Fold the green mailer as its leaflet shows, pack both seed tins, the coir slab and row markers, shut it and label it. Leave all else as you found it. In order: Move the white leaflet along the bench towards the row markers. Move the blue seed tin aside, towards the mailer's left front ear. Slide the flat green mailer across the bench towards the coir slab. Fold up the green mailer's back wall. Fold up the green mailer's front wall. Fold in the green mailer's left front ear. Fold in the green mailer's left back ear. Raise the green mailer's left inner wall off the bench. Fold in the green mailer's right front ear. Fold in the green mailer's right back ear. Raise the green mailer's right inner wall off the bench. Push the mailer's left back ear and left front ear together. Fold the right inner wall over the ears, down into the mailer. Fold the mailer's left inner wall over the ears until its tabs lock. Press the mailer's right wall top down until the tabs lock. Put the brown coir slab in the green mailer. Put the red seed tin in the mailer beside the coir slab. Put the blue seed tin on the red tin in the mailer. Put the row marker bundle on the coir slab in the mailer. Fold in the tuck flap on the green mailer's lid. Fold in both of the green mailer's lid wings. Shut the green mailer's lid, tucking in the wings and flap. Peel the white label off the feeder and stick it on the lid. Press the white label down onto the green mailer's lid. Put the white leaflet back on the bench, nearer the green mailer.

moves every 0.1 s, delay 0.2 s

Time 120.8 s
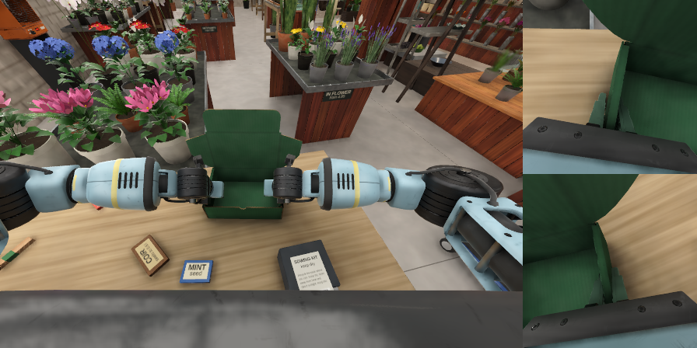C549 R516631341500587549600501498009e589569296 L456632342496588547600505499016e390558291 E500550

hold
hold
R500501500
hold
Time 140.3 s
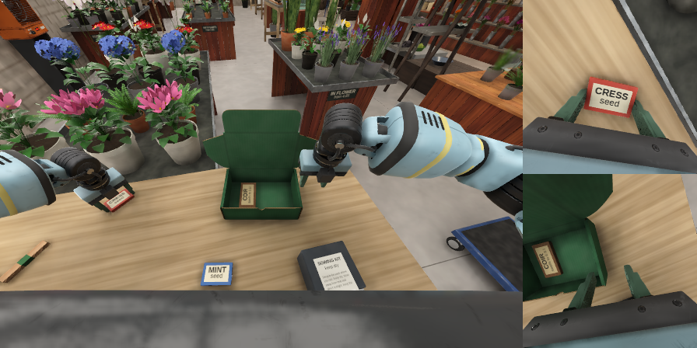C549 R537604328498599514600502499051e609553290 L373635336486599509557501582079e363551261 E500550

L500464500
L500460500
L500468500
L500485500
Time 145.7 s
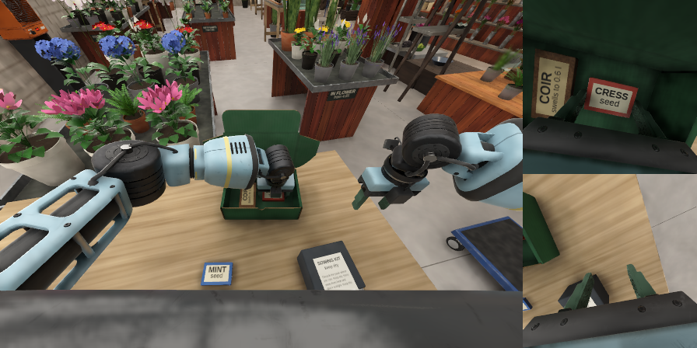C549 R568602308500600501600500503062e633549265 L511634339500599516600500500084e441560304 E500550

R445510483502475502500e469509534 L500458500
R445510483502476502505 L499450500
R445510482503476502500 L495451499
R444510482503476502500 L490460496499499500496
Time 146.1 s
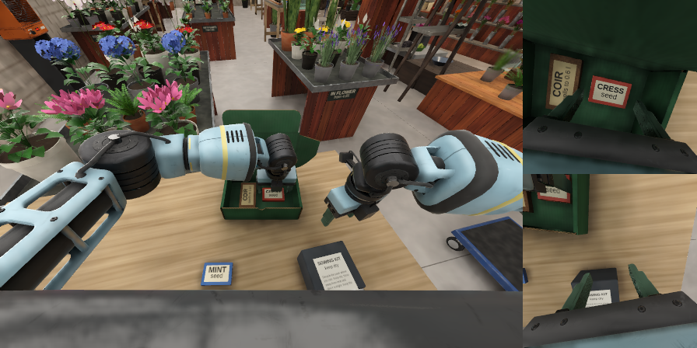C549 R546606301496600503593503538065e622554278 L512623339500599516600500500089e440554305 E500550

R444510482502475502500 L476476491498499500500
R444510483502475503505 L463489486498500500496
R444511482502476503500 L452495482497501500500
R445510482502476502500 L447497480496501500495
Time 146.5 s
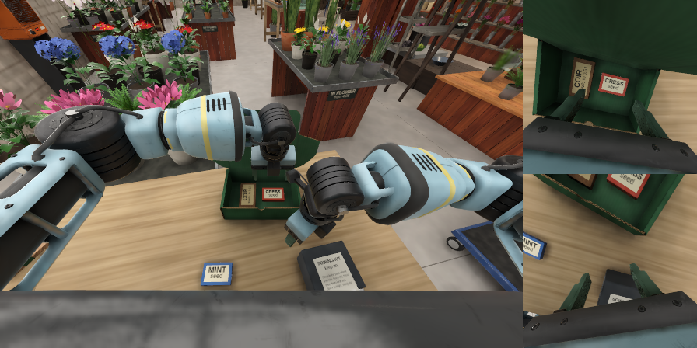C549 R521611293492600504572503569070e602559293 L506605337500599515600500501085e432544306 E500550

R445510482502475502500 L444498479496500501500e446495485
R444510482502475503505 L444498479496500501496e447494481
R445510482502476503500 L444498479496500500500
R448509482502477502500 L444498478496500500495
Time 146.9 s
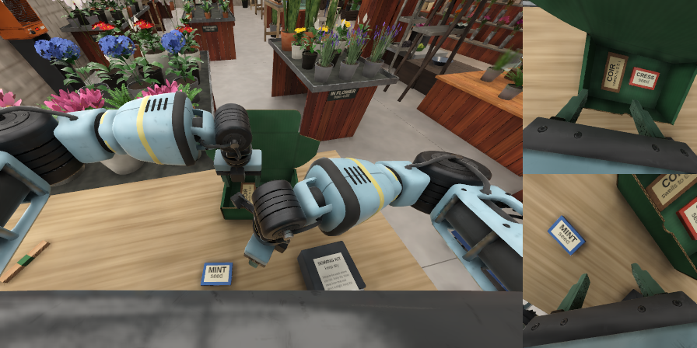C549 R496615285487599503541502591075e579564300 L483603329500599511600500500076e409542302 E500550

R455508485502480502500 L444498478496500500500
R466506489502485502500 L444498479496500501496
R483503494501492501500 L445498480496500501500
R495500498 L447497480496501500497
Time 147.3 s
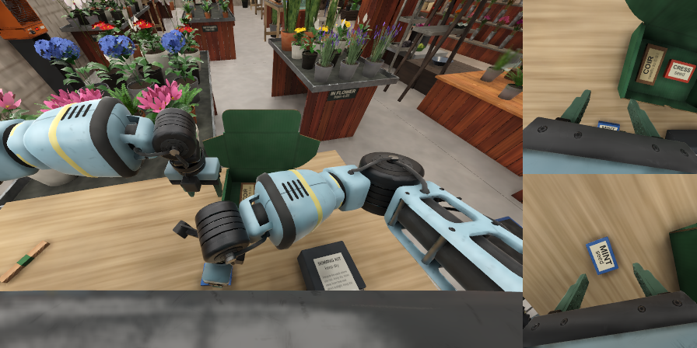C549 R474619278483598501507500600080e556565301 L459602320500600507600500500067e386542289 E500550

L455497483496501500500e470496463
L466498487
L482499494
L495500498
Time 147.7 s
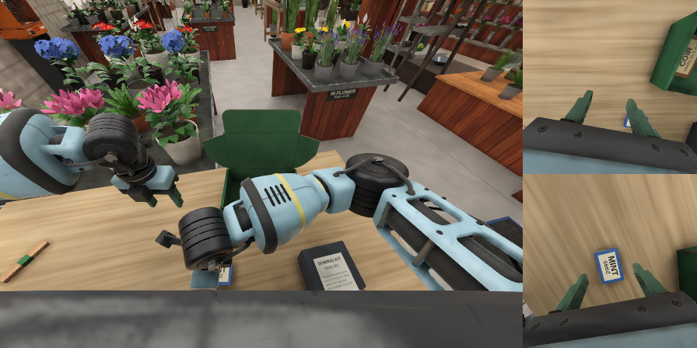C549 R469620276482598501500499600080e552566301 L435601311500600501600500499060e369541272 E500550

hold
hold
R500513499
R501527498500500500497
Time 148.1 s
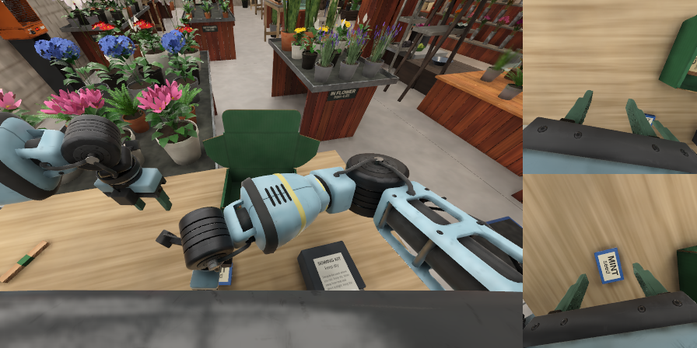C549 R469620276482598501500499600080e552566301 L431601310500600500600500499060e366541268 E500550

R501531498
R501528499500500501497
R500521499
R500514500
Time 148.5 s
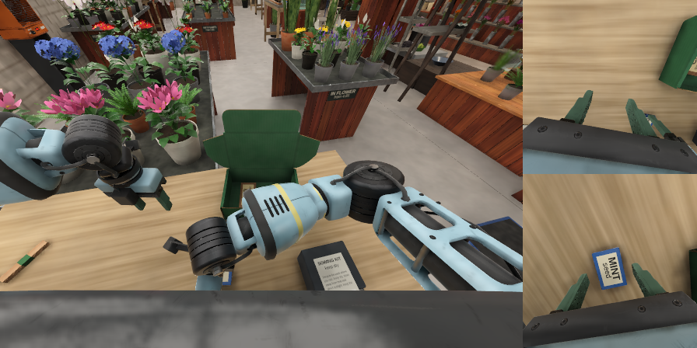C549 R469629276482598501500499600077e552570299 L431601310500600500600500499060e366541268 E500550

R500507500
R500503500
R500501500
hold
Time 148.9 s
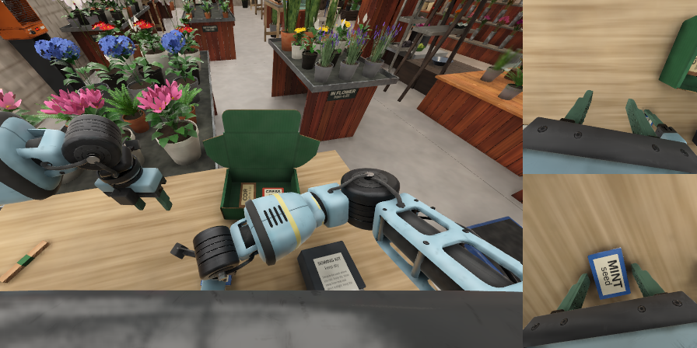C549 R469636275481598501500499600075e553573298 L431601310500600500600500499060e366541268 E500550

R500501500500500500460
R500501500501500500460
R500501502501500500460
R500501503501500499460
R500498501501500499490
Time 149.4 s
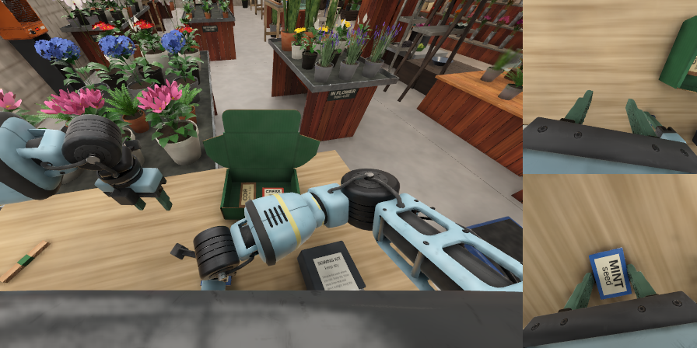C549 R469636275481598500500500600055e553574298 L431601310500600500600500499060e366541268 E500550

R500485500500501500490
R500470500500500501490
R500461500 L500500500
R500461500
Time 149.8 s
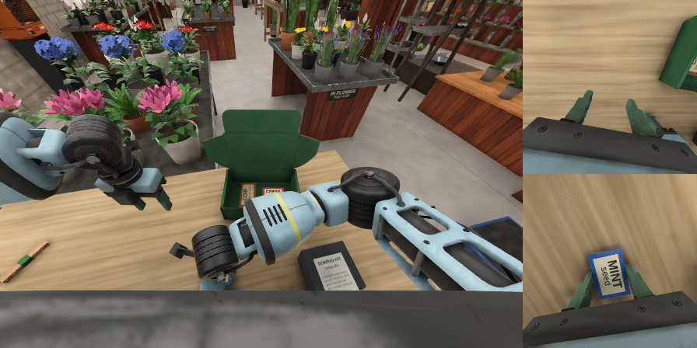C549 R469633275481598501500500600054e553572299 L431601310500600500600500499060e366541268 E500550

R500476499
R500492499
hold
hold
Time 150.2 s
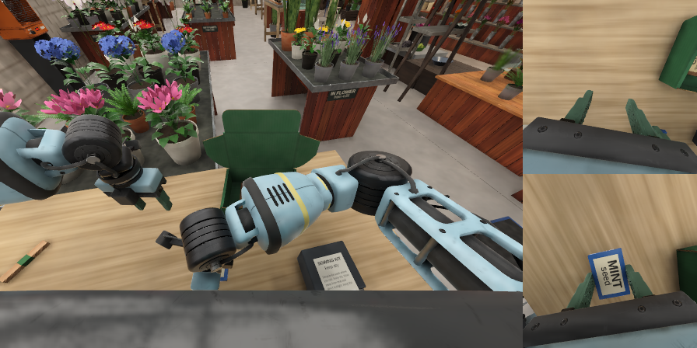C549 R469619275481598501500499600054e552564301 L431601310500600500600500499060e366541268 E500550

hold
hold
R499500501
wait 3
R508493514500512500500
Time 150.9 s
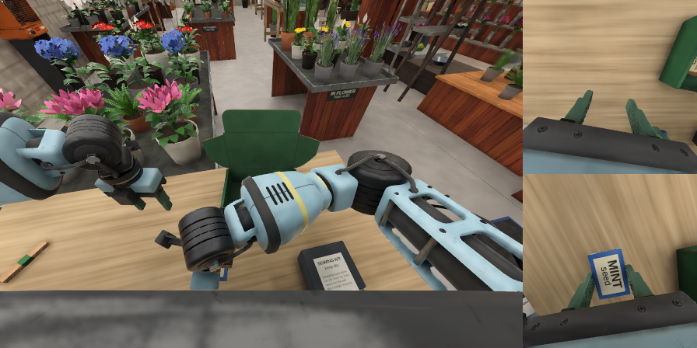C549 R469618275481598501500499600054e552564301 L431601310500600500600500499060e366541268 E500550

R517486529500523500500
R524484538500529500500 L500500500
R527485541500532500500e530496502
R528487542499533500500
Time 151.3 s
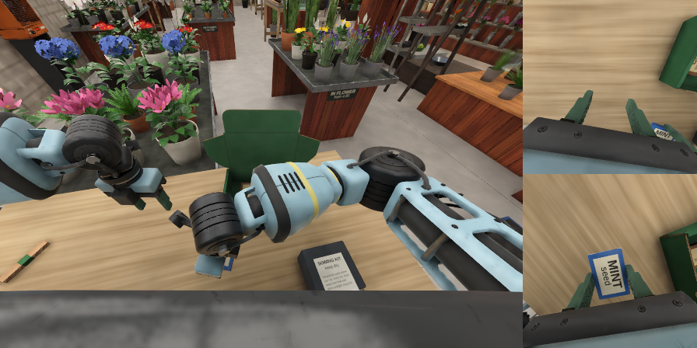C549 R474615284482598505523499597054e557563302 L431601310500600500600500499060e366541268 E500550

R530490543500533500500
R531492543500533500500
R532494542500533501500
R532497542500533500500
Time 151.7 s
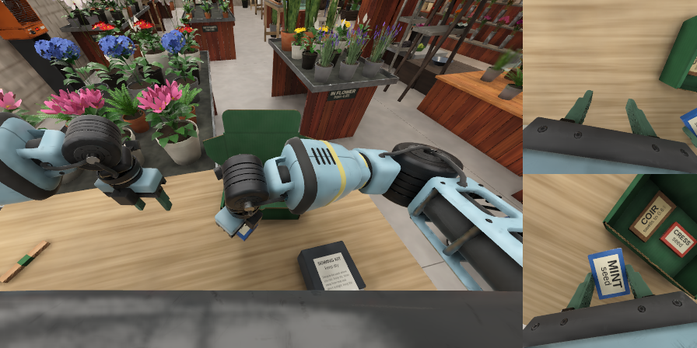C549 R487609303486598512567500574054e570561302 L431601310500600500600500499060e366541268 E500550

R532498542500533500500
R532499541500532500500
R530502539500531500500
R524510532500524500500
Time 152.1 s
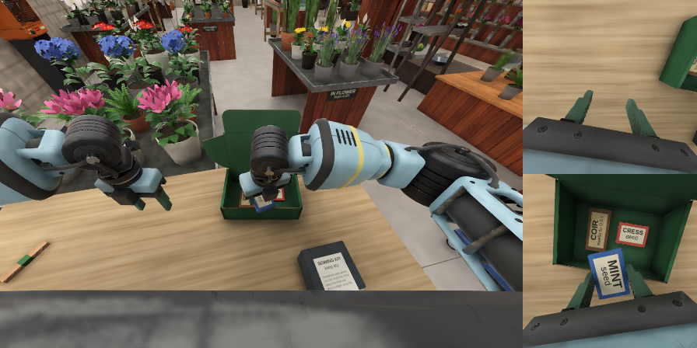C549 R502608321493598517595501531054e580559301 L431601310500600500600500499060e366541268 E500550

R516520525501516500500
R508533517501509500500
R503542511
R500538507
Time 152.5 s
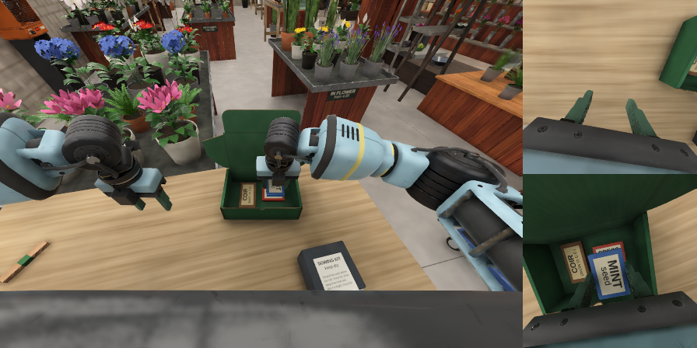C549 R511615335499598518600501499054e584561300 L431601310500600500600500499060e366541268 E500550

R500529505
R500520502
R500514500
R500506500
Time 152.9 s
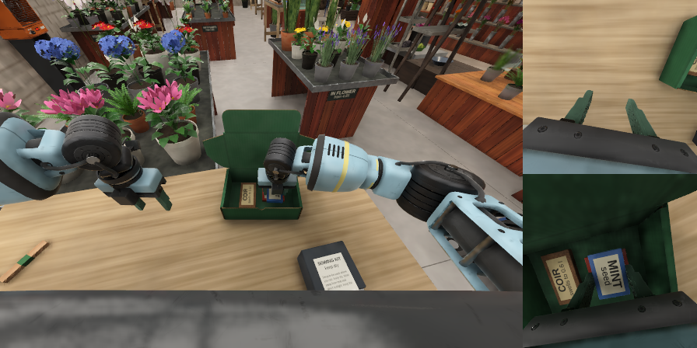C549 R512630338499598518600501498054e583568298 L431601310500600500600500499060e366541268 E500550

hold
R500500500
hold
R500500500500500500510 L497501500499498500500
L484503497500487501500
R499498500 L469505493501475502497
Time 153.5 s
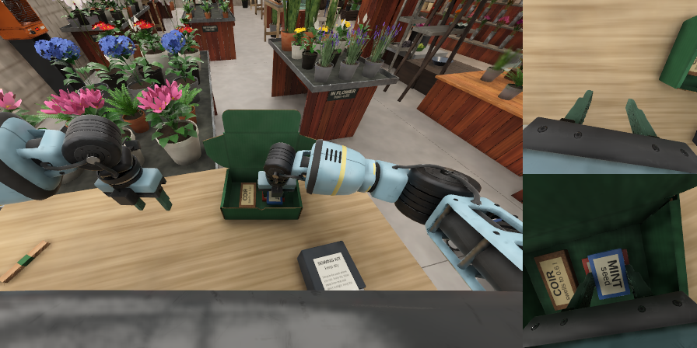C549 R511632338499598518600501498054e582570298 L431601310500600500600500499060e366541268 E500550

R499485500 L461507491501468503500
R499470499 L458508490500466503500
R500457500 L458507490500466503500
R502451499 L458507491501466503500
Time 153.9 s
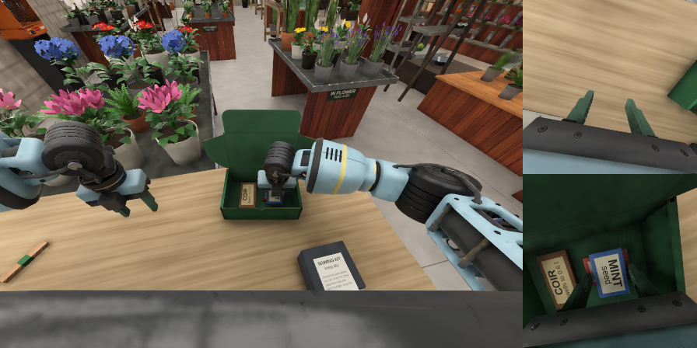C549 R511630338499598518600501498064e583569298 L419603307497600500595503531057e361542259 E500550

R509456495499500500500e509482502 L459507491501466503500
R519468490498500500500 L459508490500466503497
R533482485496500499500 L459508490500466503500
R545492479495500499500 L458507490501466504497
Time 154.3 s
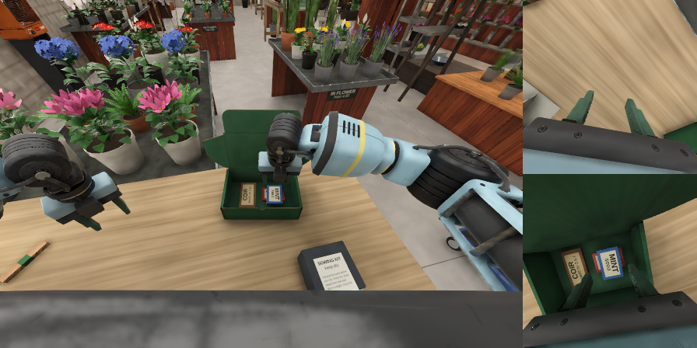C549 R513610337499598518600501498064e586560300 L400606303493600498566506575057e356543245 E500550

R552496475495500500500 L459507490501466504500
R555496473495500500497 L459507491500466503500
R556496473495499499500 L458508490500466503500
R555496473495499499500 L459507490501467503497
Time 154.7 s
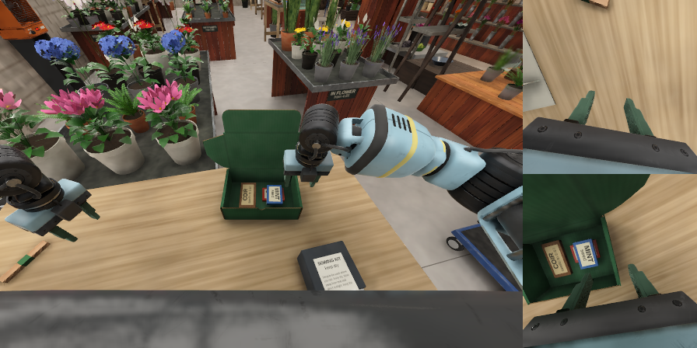C549 R531605328499599512600501498064e602557293 L382610299490599494519508598053e353543234 E500550

R555496473494500500500 L459507490501467504500
R555496474494500500500 L459507490501466504500
R546498478495500499500 L459508491501466503500
R535498483496500499500 L459508491501466503500
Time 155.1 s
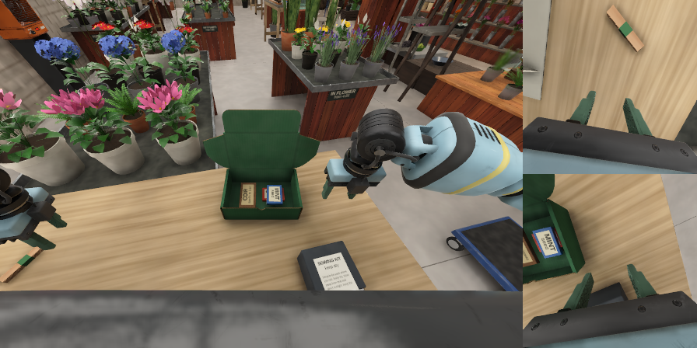C549 R555602316500600505600500499061e623555277 L363613295490599489467507594050e353543227 E500550

R519499490 L459508490500466503500e500503497
Re504496495 L459507490500467503497e500504498
L463506491501470503500
L469505494501474503500
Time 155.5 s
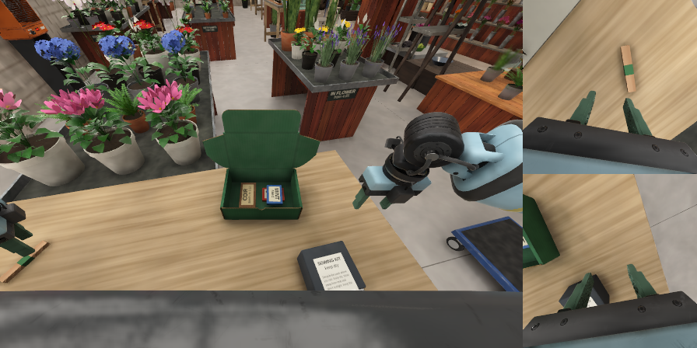C549 R571601308500600500600500499061e633552264 L345616290492599485423504564050e353543224 E500550

L482505495500485502500
hold
L499499500500500501500
L500500500
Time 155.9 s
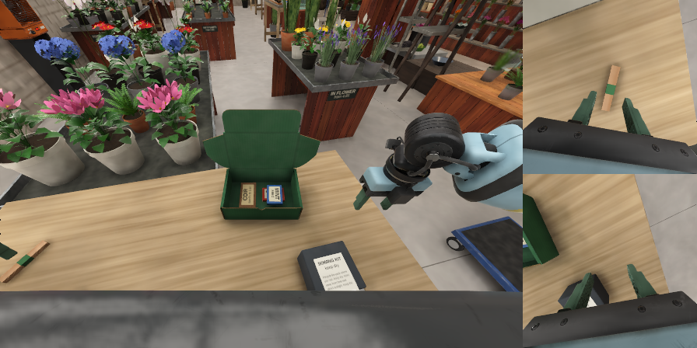C549 R571601308501600500600499499061e634551264 L332619288495598483405501531047e353544224 E500550

L500503500
L499513497500501500500
L498524495500501500497
L498529495500501500500
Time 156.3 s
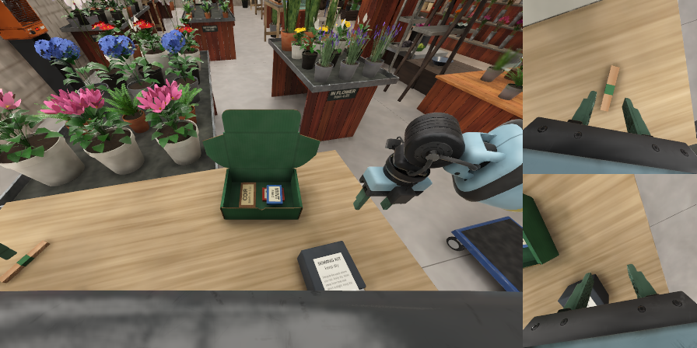C549 R571601308501600500600499499061e633551264 L332619288494598483405500531047e353544224 E500550

L499528497500501500497
L500521499
L500514499
L500507500
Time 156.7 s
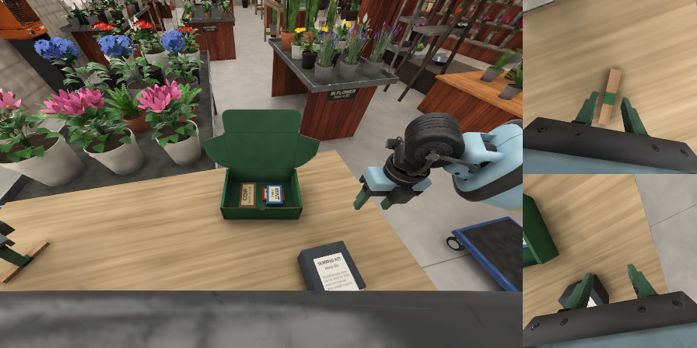C549 R571601308501600500600499499061e633551264 L331630286494598483405500532041e353545227 E500550

hold
hold
L500500500500500500460
hold
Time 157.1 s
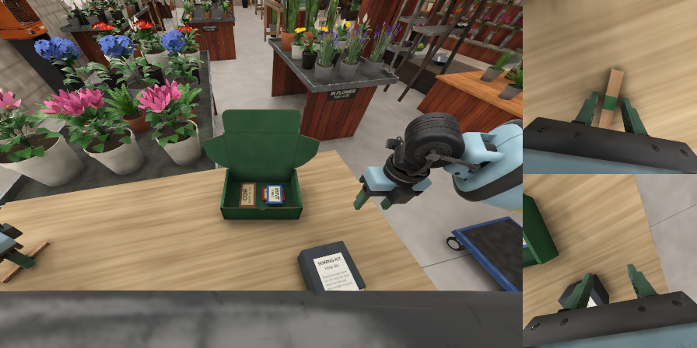C549 R571601308501600500600499499061e633551264 L331634286494598483405500533041e353545228 E500550

hold
hold
L500498500
L500485500
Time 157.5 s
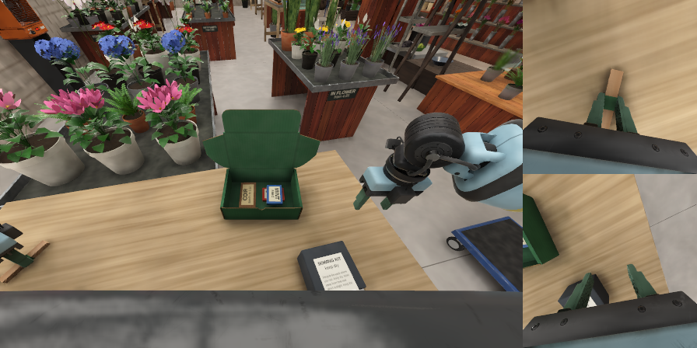C549 R571601308501600500600499499061e633551264 L331634286494598483405500533020e353545228 E500550

L500470500
L500461500
L500461500
L500476500
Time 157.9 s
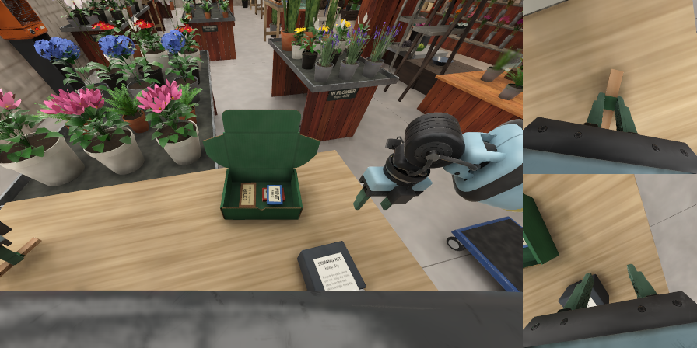C549 R571601308501600500600499499061e633551264 L331625286494598484405500533020e353544226 E500550

hold
L500500501
hold
L504500501500502500500
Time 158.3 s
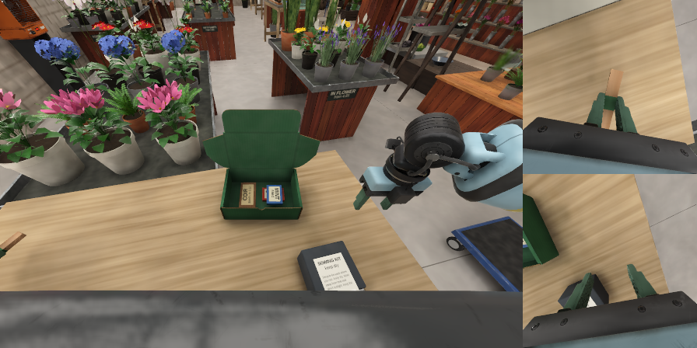C549 R571601308501600500600499499061e633551264 L331617285494598483405500533020e353543222 E500550

L518499506500510500500
L535498511500518500500
L548497516500524500500
L554496518500528500500
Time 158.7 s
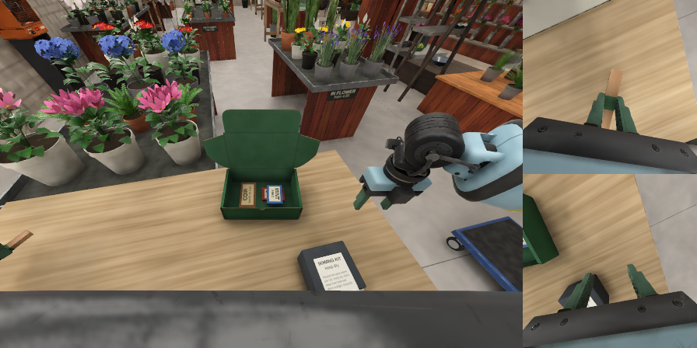C549 R571601308501600500600499499061e634551264 L337617287492598484409500542020e353543222 E500550

L557496519500530500500
L557496519500530499500
L557497519500529499500
L557497519500529499500e502503530
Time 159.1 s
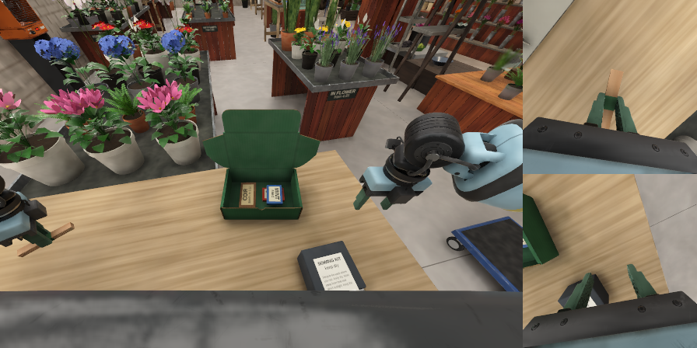C549 R571601308501600500600499499061e633551264 L361615295486598489436499577020e353543226 E500550

L558496519500530500500e505500535
L558495519500530500500e508499539
L557497519499529500500e511499543
L557497519499529500500
